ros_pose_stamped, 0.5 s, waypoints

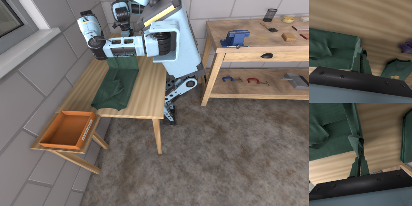R 312 12 1022, 0 -8 -100, -4 -100 8, 4. L 537 7 1018, -1 -11 -99, -4 -99 11, 5. Base. Camera 12 933 1481, 12 -63 -77, -99 -9 -8
right_pose: {position: {x: 0.3122, y: 0.0125, z: 1.0221}, orientation: {x: 0.999, y: -0.020, z: 0.000, w: 0.038}}
right_gripper: {position: 0.0044}
left_pose: {position: {x: 0.5365, y: 0.0066, z: 1.0181}, orientation: {x: 0.998, y: -0.022, z: -0.003, w: 0.056}}
left_gripper: {position: 0.0049}
base: {forward: 0.0000, left: 0.0000, turn_left: 0.000}

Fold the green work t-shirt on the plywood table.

right_pose: {position: {x: 0.3124, y: 0.0118, z: 1.0221}, orientation: {x: 0.999, y: -0.020, z: 0.000, w: 0.038}}
right_gripper: {position: 0.0000}
left_pose: {position: {x: 0.5369, y: 0.0059, z: 1.0179}, orientation: {x: 0.998, y: -0.022, z: -0.003, w: 0.055}}
left_gripper: {position: 0.0066}
base: {forward: 0.0002, left: 0.0422, turn_left: 0.010}
